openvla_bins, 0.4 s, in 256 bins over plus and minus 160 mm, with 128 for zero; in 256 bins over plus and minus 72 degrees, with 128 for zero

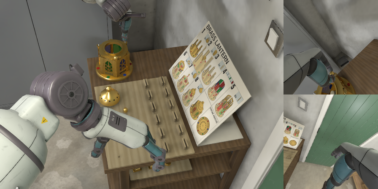R -36 142 779, -2 66 75, 99 11 -7, 119, tips 21 -14 152, 30 130 154, 6 130 155. L -73 -262 1471, -2 66 75, -1 75 -66, 4, tips 21 -41 153, 24 -75 155, 9 -55 81. Base. Camera 1109, 2 -66 -75

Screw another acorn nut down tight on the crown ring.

128 128 128 128 128 128 255 128 128 128 128 128 128 128 128 128 127 127 140 128 128 128 0 128 128 128 128 128 128 128 128 128 128 128 128
